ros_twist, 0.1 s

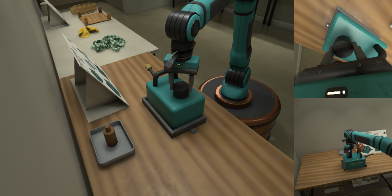R 783 104 156, 0 0 -100, 47 -88 0, 58. Camera 1247 487 583, -49 -62 -62, -74 67 -9

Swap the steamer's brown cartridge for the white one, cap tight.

twist: {linear: {x: 0.001, y: -0.001, z: 0.004}, angular: {x: 0.00, y: 0.00, z: 0.24}}
gripper: {position: 0.070}
